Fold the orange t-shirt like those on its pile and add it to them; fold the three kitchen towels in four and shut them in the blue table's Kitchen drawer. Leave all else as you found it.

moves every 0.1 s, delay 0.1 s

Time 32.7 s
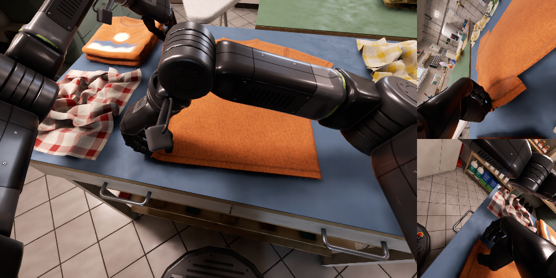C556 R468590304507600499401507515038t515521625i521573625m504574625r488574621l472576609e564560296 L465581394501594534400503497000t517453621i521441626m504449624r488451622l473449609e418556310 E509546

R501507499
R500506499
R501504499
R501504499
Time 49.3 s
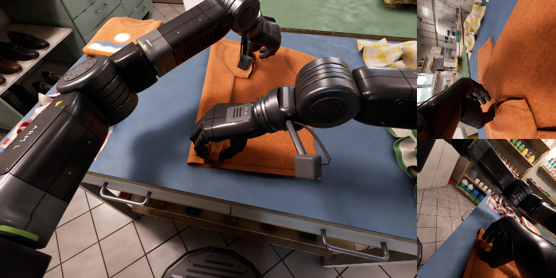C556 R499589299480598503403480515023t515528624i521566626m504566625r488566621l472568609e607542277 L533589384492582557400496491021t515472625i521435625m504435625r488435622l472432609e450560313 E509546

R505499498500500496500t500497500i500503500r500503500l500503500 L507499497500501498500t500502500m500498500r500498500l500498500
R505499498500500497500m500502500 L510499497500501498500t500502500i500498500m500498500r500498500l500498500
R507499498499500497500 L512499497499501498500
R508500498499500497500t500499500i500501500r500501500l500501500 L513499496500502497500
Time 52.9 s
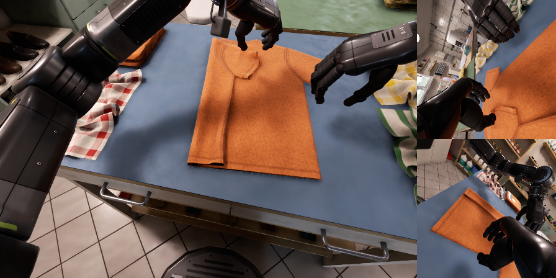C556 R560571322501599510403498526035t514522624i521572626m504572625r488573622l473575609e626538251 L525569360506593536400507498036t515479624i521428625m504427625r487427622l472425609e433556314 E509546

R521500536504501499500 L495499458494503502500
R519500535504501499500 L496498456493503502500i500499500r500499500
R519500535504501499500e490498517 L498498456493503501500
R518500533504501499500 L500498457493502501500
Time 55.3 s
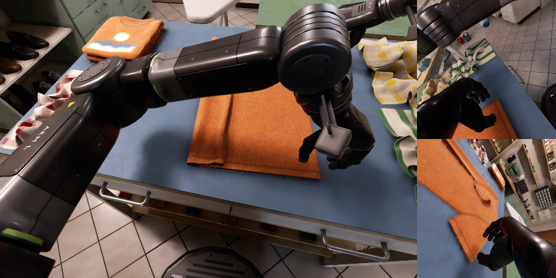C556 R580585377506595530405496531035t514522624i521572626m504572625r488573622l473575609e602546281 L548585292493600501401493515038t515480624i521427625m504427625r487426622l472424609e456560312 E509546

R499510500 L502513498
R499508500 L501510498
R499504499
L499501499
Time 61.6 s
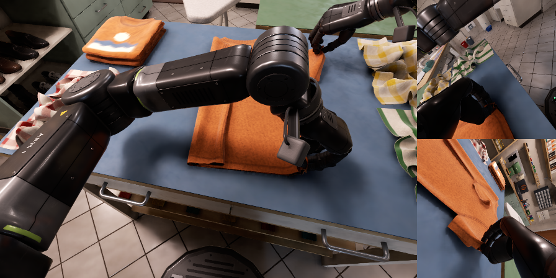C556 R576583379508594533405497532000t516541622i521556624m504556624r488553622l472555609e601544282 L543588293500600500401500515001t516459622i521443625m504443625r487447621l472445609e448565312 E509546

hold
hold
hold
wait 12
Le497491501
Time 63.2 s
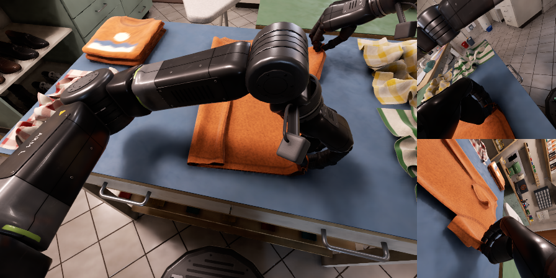C556 R576582379508594533405497532000t516541622i521556624m504556624r488553622l472555609e601544281 L544587293500600500401500515001t516459622i521443625m504443625r487447621l472445609e448565312 E509546

Le491476504
Le489464505
Le490460504
Le492459501
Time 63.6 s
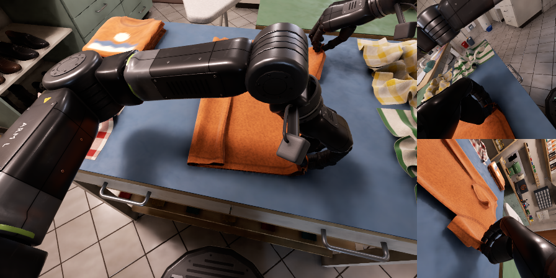C556 R575582379508594533405497532000t516541622i521556624m504556624r488553622l472555609e601544281 L544587293500600500401500515001t516459622i521443625m504443625r487447621l472445609e445554314 E509546

L499499499e494458499
Le496459497
Le499466496
hold
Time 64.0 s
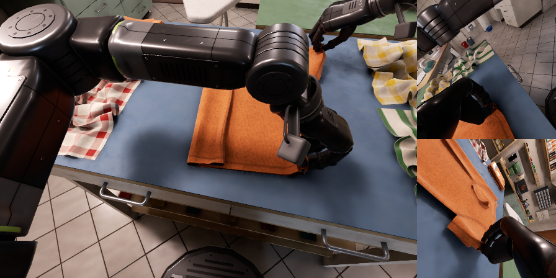C556 R576582379508594533405497532000t516541622i521556624m504556624r488553622l472555609e601544281 L544587293500600500401500515001t516459622i521444625m504443625r487447621l472445609e443538313 E509546

hold
R499499499
hold
hold
hold
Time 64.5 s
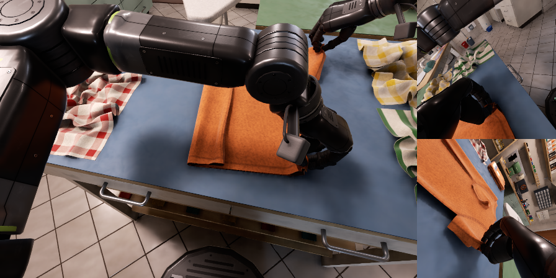C556 R576582379508594533405497532000t516541622i521556624m504556624r488553622l472555609e601544282 L544588293500600500401500515001t516459622i521444625m504443625r487447621l472445609e443536313 E509546

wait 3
R496491499501500499500 L498497499500500499500
R492484500 L497495500500500497500
R489479500502501498500 L495493500500500496500
R487481500502501498500 L495494500
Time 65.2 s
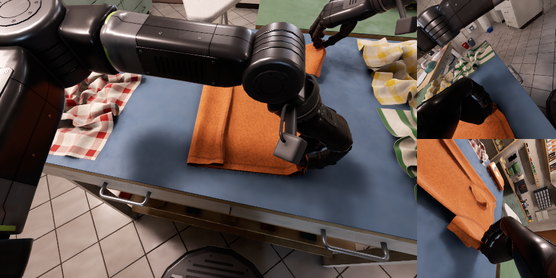C556 R574578379510593535405498532000t516541622i521556624m504556624r488553622l472555609e600542282 L543586293503600500401503515001t516459622i521444625m504443625r487447621l472445609e441537313 E509546

R487483500502501498500 L495494499499500497500
R487484500502500498500 L495495499499500497500
R486485501502500498500 L494496500499500497500
R485486501502501498500 L494496500500500497500
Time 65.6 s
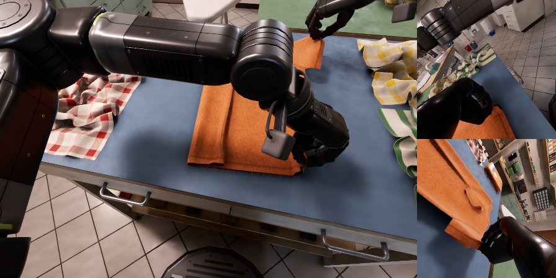C556 R569572380513592537406500533000t516541622i521556624m504556624r488553622l472555609e599539282 L541585293507600499401507515001t516459622i521443625m504443625r487447621l472445609e438538313 E509546

R484487501502501498500 L495496500500500497500
R484490500502501498500 L494496500500500497500
R483491501502501498500e493491503 L494497500500500496500
R482492501502501497500 L493497500499500496500
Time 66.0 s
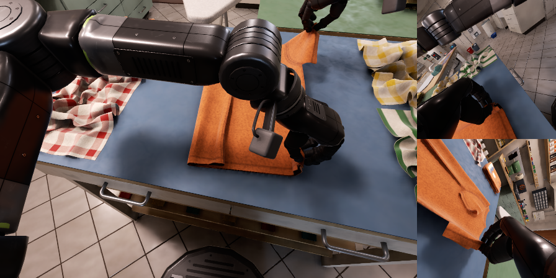C556 R563568381515591539406501534000t516541622i521556624m504556624r488553622l472555609e598536283 L540584294511599499402511515001t516459622i521443625m504443625r487447621l472445609e434539313 E509546

R480492502503501496500 L492497500499500496500
R478493501503501496500 L492497500499500496500
R477493502503502496500 L492498501500500496500
R477494502503502496500 L492498500499500496500
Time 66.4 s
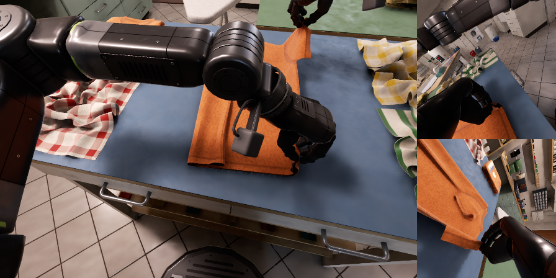C556 R556566382521588542407505536000t516541622i521556624m504556624r488553622l472555609e595532284 L538583294516599498403517515000t516459622i521443625m504443625r487447621l472445609e429541312 E509546

R477494502503502497500 L491498500499500496500
R476495501503501497500 L491498500499500496500
R476497501502501496500 L491498500500500496500
R476498502503501496500e484492507 L491498500500500496500
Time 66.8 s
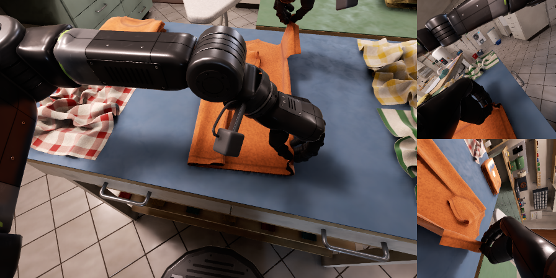C556 R547564383526586544408508538000t516541622i521556624m504556624r488553622l472555609e590530286 L535582294522598497404522515000t516459622i521443625m504443625r487447621l472445609e424544312 E509546

R477499502502502496500e483492506 L491499501500500496500
R477501502502502497500e483493506 L492500500499500496500
R477504502502502497500 L493501500499500496500
R476507502502502497500 L492502500499500496500
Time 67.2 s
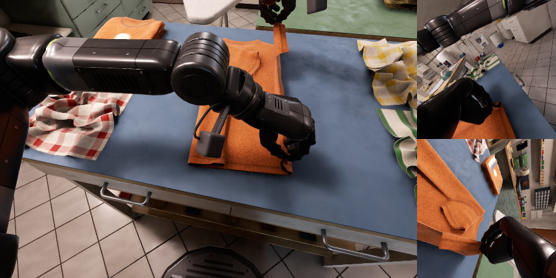C556 R539565385531583546409511541000t516541622i521556624m504556624r488553622l472555609e584527288 L532583295527596496405527514000t516459622i521443625m504443625r487447621l472445609e419547311 E509546

R476508502502502496500 L492503500500500496500
R476510501502502496500 L492503500500500496500
R478511501502502497500 L492503500499500496500
R479511501502501497500 L492503500499500496500
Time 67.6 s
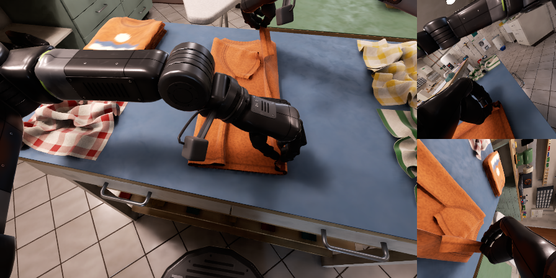C556 R530569386536581547411515544000t516541622i521556624m504556624r488553622l472555609e578527290 L529584295532595495407533514000t516459622i521443625m504443625r487447621l472445609e414551309 E509546

R480511502502501497500 L493503499499500496500
R481511501502502497500 L494503499500500496500e489506496
R484511501501502497500 L494502500500500496500
R485510501501501498500e483501504 L494503500
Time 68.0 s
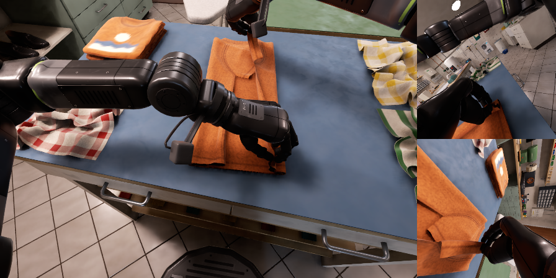C556 R523573386540578547413517546000t516541622i521556624m504556624r488553622l472555609e571528292 L526585295538593495408538514000t516459622i521443625m504443625r487447621l472445609e409553307 E509546

R486510501e485503504 L495502499499500498500
R486510500501501499500 L495503499
R488512500501501499500 L495503499500500499500
R488510501 L496503500500500498500
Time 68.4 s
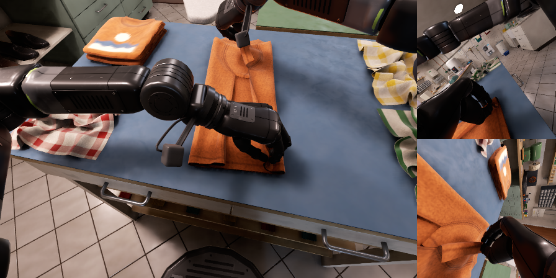C556 R517578387542577548414518547000t516541622i521556624m504556624r488553622l472555609e566529294 L524587296539592494409540514000t516459622i521443625m504443625r487447621l472445609e406555305 E509546

R489510500501501499500 L496503499
R489511500 L496503499500500498500
R490511500501501499500 L496502499
R491512500501500499500 L496503499500500499500
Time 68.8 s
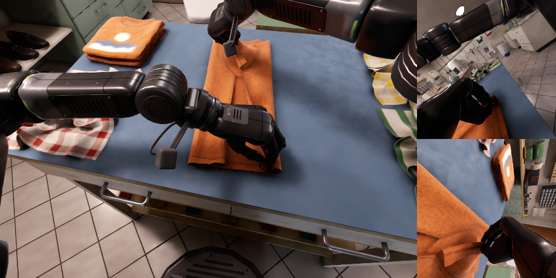C556 R513583388544576548414519548000t516541622i521556624m504556624r488553622l472555609e562532295 L523588296542591494410542514000t516459622i521443625m504443625r487447621l472445609e404557304 E509546

R492512499501500499500 L496503499499500499500
R494511499501501499500 L497503499500500498500
R496507499501501499500 L499502499
hold
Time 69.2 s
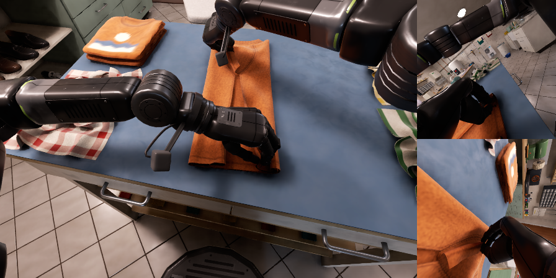C556 R510587388545575548415520549000t516541622i521556624m504556624r488553622l472555609e559534296 L521589296544590494411544513000t516459622i521443625m504443625r487447621l472445609e402559302 E509546

hold
L501499499
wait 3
R502499499 L502499499
R503499499
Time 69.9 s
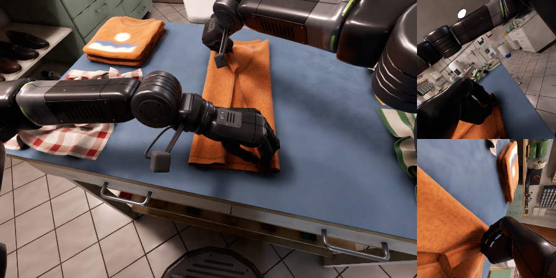C556 R510587388546575548415520549000t516541622i521556624m504556624r488553622l472555609e559534296 L521589296544590494411544513000t516459622i521443625m504443625r487447621l472445609e402559302 E509546

hold
hold
hold
hold
R501499498500499502500 L501499499500500503500
